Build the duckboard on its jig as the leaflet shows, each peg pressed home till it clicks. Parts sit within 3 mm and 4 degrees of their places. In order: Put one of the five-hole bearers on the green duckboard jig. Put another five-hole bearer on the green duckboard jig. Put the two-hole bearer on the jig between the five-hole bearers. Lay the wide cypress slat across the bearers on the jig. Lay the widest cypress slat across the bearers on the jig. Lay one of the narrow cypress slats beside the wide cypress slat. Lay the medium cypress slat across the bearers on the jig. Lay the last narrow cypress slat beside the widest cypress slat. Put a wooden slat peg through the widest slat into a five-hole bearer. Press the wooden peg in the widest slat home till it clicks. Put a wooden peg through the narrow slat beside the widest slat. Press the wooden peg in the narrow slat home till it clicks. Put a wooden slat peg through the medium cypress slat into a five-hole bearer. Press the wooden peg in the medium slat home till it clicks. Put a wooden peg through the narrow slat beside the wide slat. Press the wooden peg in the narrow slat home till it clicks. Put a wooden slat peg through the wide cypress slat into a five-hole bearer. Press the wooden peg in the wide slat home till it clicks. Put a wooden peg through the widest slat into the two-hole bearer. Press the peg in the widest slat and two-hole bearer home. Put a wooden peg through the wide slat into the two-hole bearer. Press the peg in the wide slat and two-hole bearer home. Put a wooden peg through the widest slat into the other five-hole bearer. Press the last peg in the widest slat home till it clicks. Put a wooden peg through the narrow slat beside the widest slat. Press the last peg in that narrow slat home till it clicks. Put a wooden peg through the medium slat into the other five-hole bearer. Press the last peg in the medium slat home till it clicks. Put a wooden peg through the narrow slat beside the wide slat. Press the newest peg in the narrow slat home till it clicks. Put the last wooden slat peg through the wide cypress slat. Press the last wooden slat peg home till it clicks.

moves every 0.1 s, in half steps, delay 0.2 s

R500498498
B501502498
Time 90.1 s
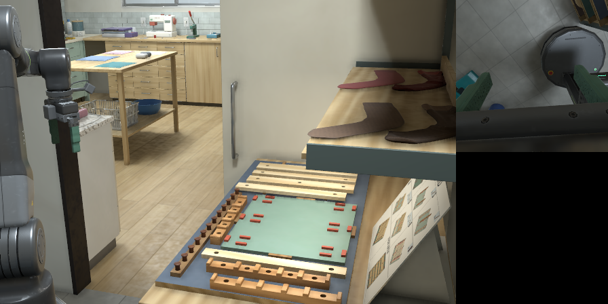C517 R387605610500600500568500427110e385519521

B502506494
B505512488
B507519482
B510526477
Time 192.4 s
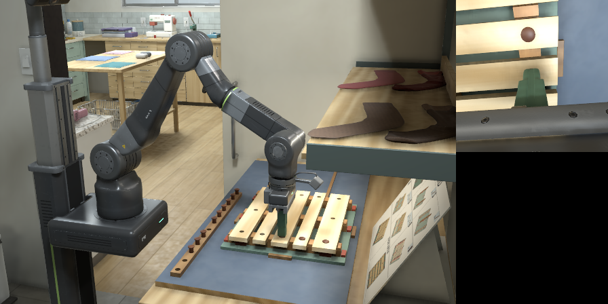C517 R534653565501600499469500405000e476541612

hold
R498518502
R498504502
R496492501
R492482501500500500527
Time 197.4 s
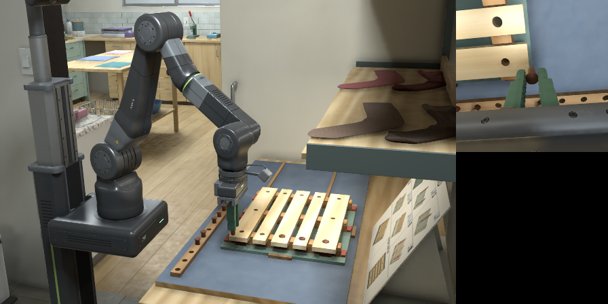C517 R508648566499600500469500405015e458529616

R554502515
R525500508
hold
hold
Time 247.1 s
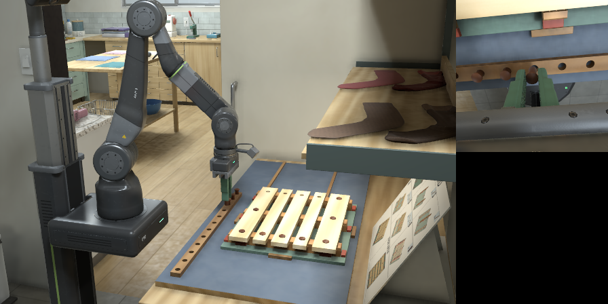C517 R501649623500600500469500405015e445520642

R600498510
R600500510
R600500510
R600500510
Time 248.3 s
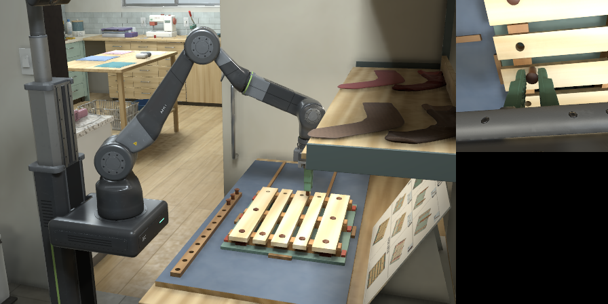C517 R565648629500600500469500405015e487544645

hold
hold
hold
hold
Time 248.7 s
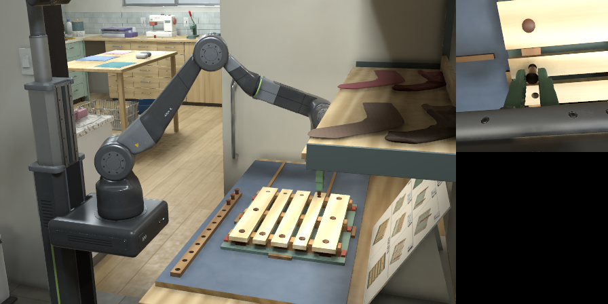C517 R569648630500600500469500405015e488546645

hold
R496496499
hold
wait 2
R500502498
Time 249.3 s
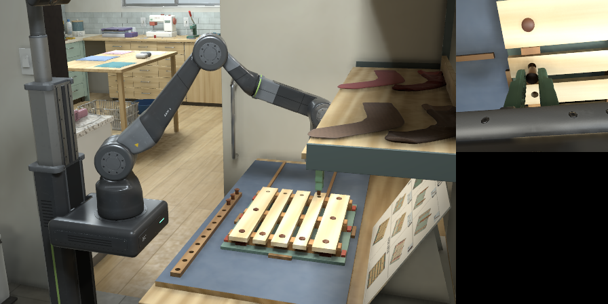C517 R569648629500600500469500405015e488545645

R502504498
R500506500
R498508500
R498510500
R498512500
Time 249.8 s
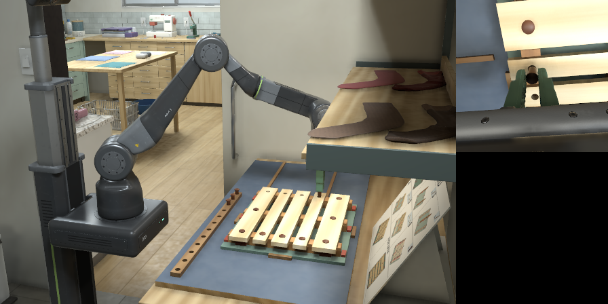C517 R569649629500600500469500405015e489546645

R496514499
R496514499
R496512499
R496514499
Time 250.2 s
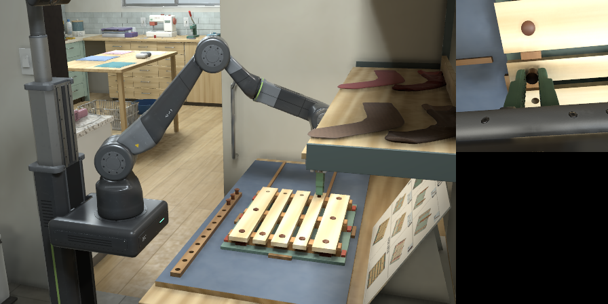C517 R569652629500600500469500405015e490547645

hold
hold
hold
R498504500500500502510
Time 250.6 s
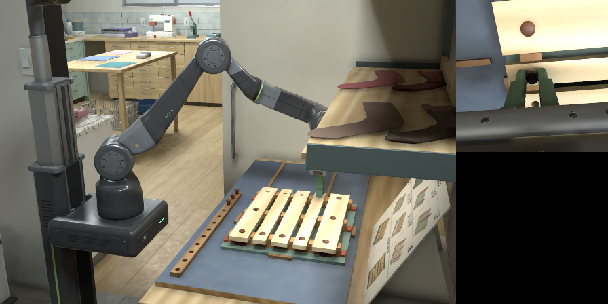C517 R569653629500600500469500405015e491547645

R498504500500500502509
hold
hold
hold
hold
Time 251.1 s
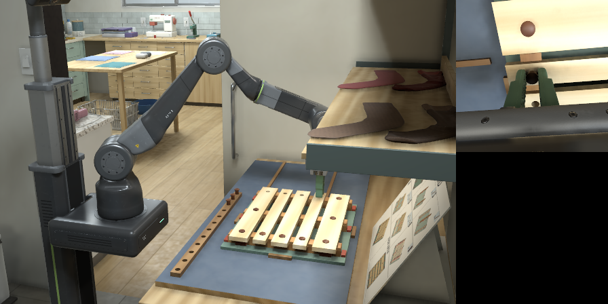C517 R569654629500600500469500405023e491548645

R496488499
R496474499
R496470499
hold
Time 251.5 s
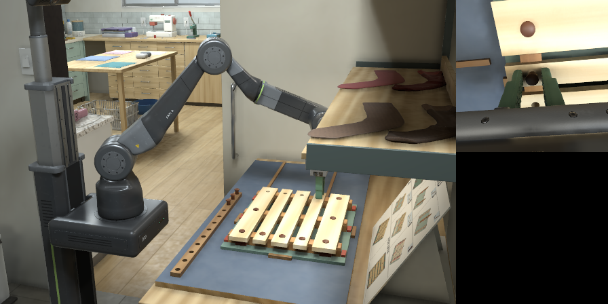C517 R569653629499600500469500405024e490547645

R498494498
hold
R498498500500500498476
hold
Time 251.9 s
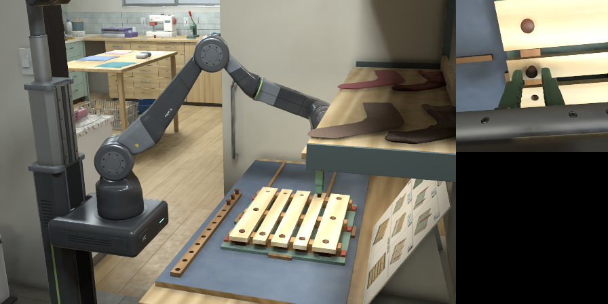C517 R569650629499600500469500405024e489546645

hold
hold
hold
hold
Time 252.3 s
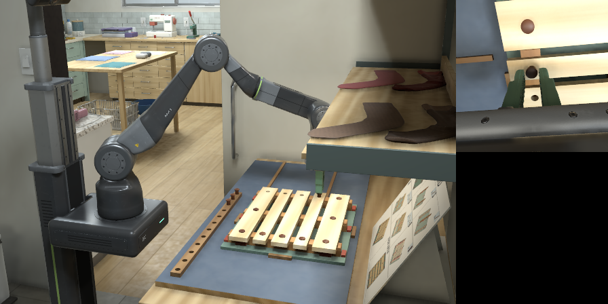C517 R569650629500600500469500405000e489546645

R498504500
R498514500
R498520500
R498524500
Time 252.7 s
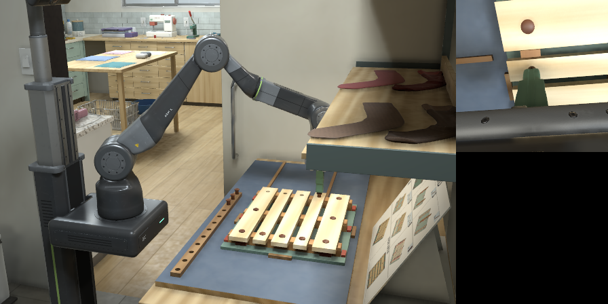C517 R569651629500600500469500405000e490547645

R498532500
R498536500
R498532500
hold
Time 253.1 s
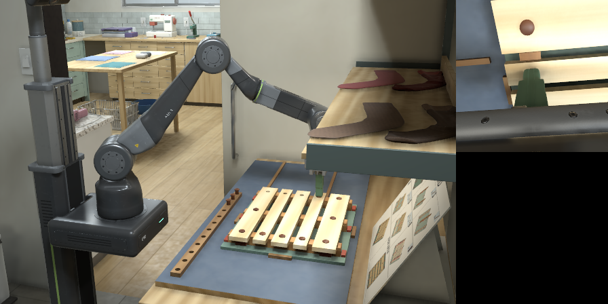C517 R569653629501600500469500405000e491547645

hold
R498518500
R498504500
R498492500
R494484499500500500527
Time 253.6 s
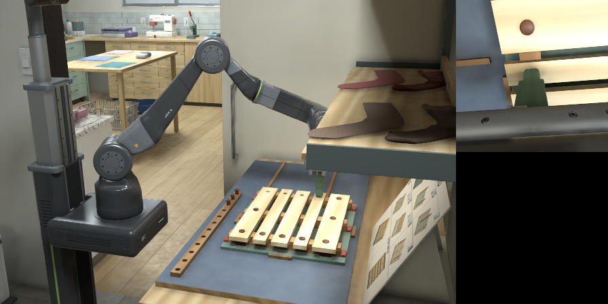C517 R569653629501600500469500405000e490547645

R473484502500500500500
R447492503
R420494503
R402496504
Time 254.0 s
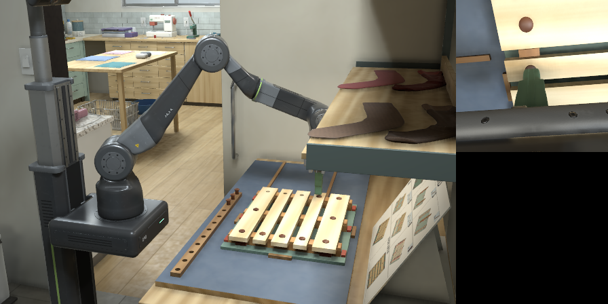C517 R565651630500600500469500405001e486543645

R392498505
R390500506
R390498506
R392498507
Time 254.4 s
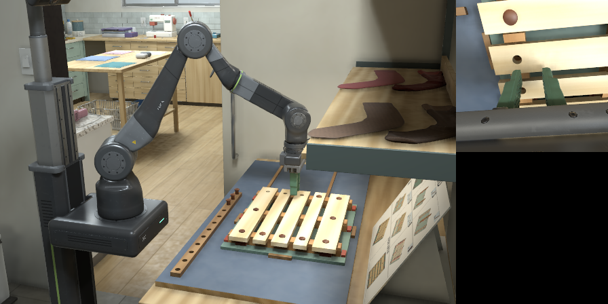C517 R544651631500600500469500405027e472533645

R392498505
R392500505
R392506505
R398512506
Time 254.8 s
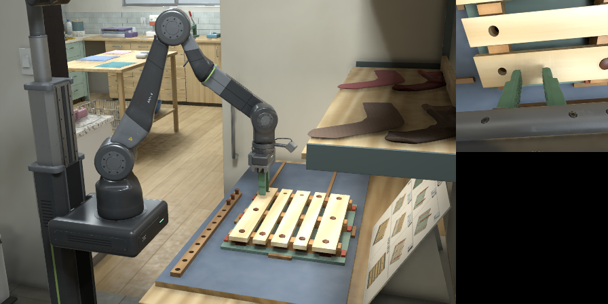C517 R521651632500600500469500405027e456525646

R420514505
R445512503
R473508502
R492502501
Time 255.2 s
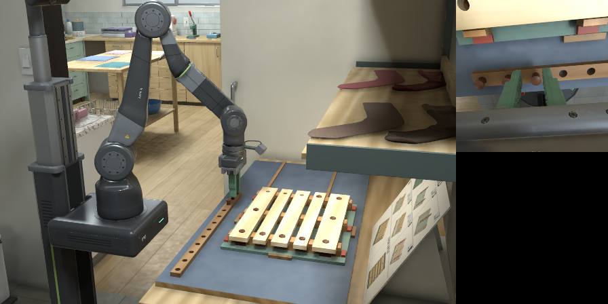C517 R502654634500600500469500405027e447521646

hold
hold
hold
hold
R500500500
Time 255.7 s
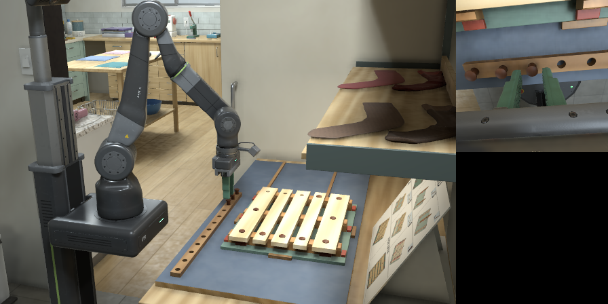C517 R500654634500600500469500405027e446521646

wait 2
R498514500
R498526500
R500524498
R498514500
R498506500
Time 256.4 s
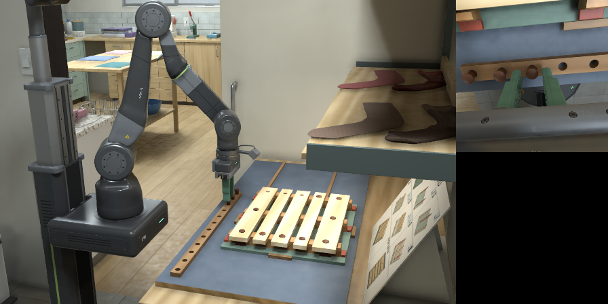C517 R500658634500600500469500405027e451522646

R498502500
hold
R498500500500500500473
hold
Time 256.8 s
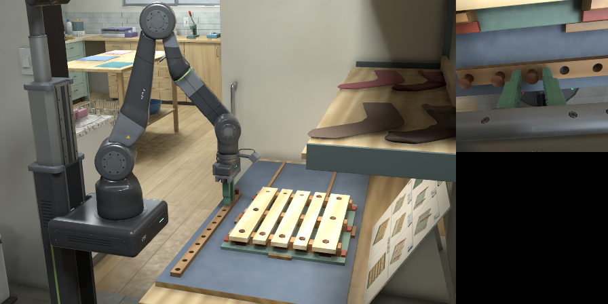C517 R500659634500600500469500405027e452523646

hold
hold
hold
hold
R500496500
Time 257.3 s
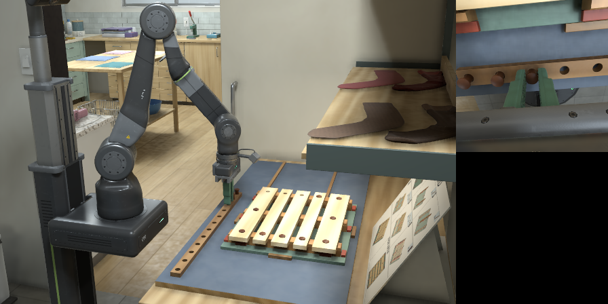C517 R500659634500600500469500405015e452523646

R500484500
R504470501
R522454500
R547446499
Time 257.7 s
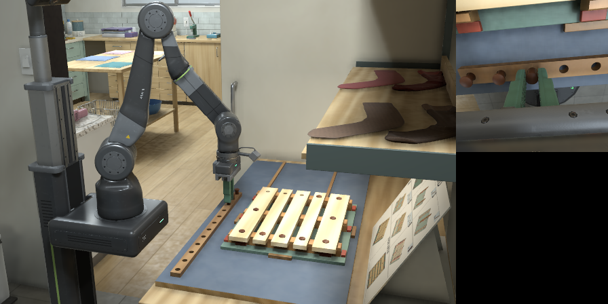C517 R500656634500600500469500405015e449522646

R575458500
R595480499
R606494499
R605498501
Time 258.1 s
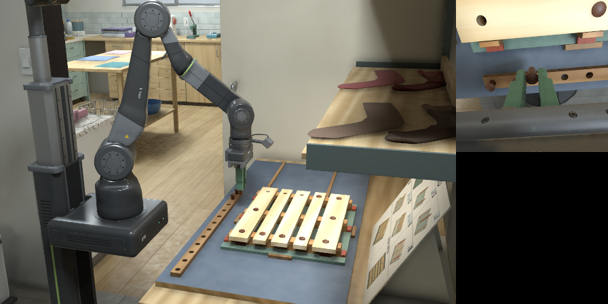C517 R515648634499600500469500405015e452523646

R605500501
R604500499
R604500499
R597500500
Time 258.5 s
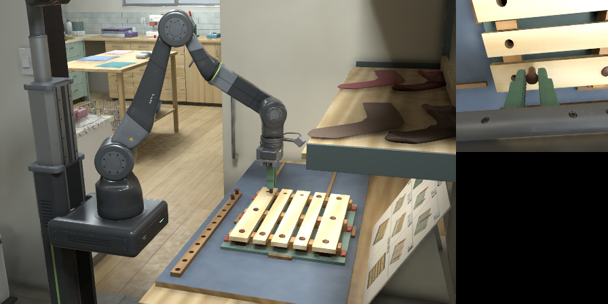C517 R539648634499600500469500405015e468530646

R575502500
R549502500
R522500500
hold
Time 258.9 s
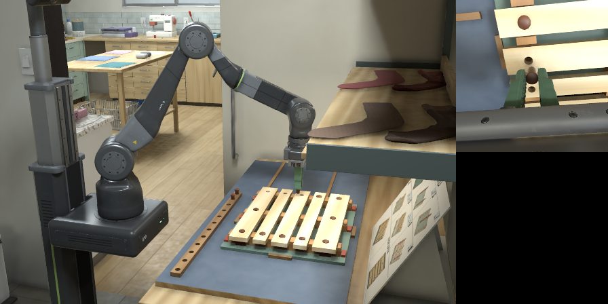C517 R556648633499600500469500405015e480538646

hold
hold
R498498500
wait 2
R496496499
hold
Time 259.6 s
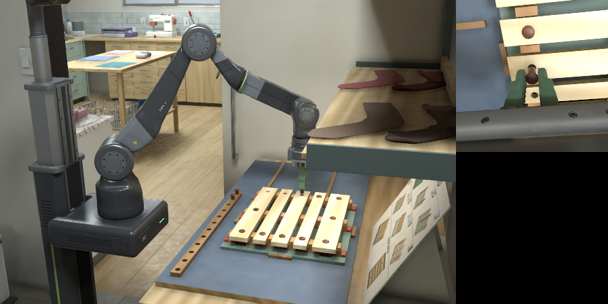C517 R557648633500600500469500405015e480538646

hold
R498500500
hold
R498502500
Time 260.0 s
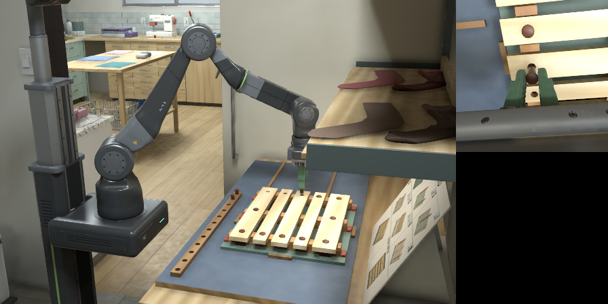C517 R556648633500600500469500405015e480538646

R498504500
R498510500
R498514500
R498516500
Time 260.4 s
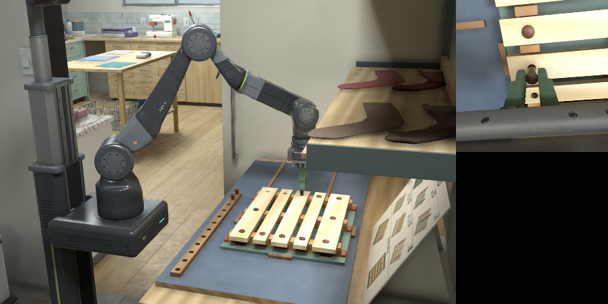C517 R556649633500600500469500405015e481539646

R498516500
R498514500
R498512500
R498510500
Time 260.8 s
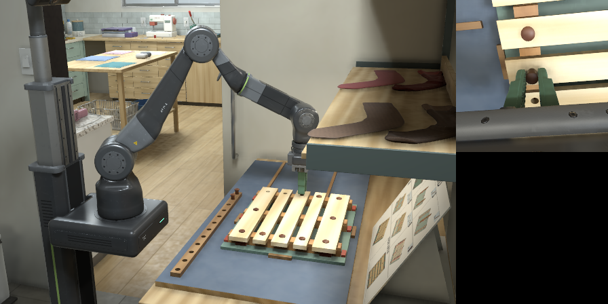C517 R556653633500600500469500405015e482540647

hold
hold
R498502500500500500510
R498502500500500500509
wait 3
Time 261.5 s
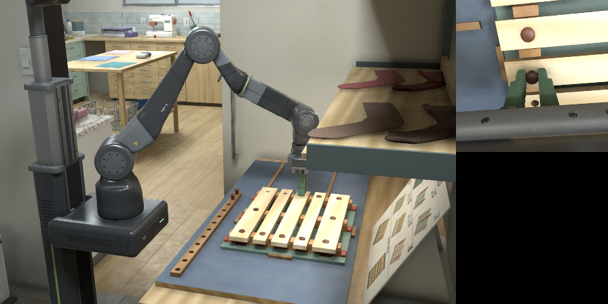C517 R556654633500600500469500405015e483540647

R498500500
R498496500
R498482500
R498470500
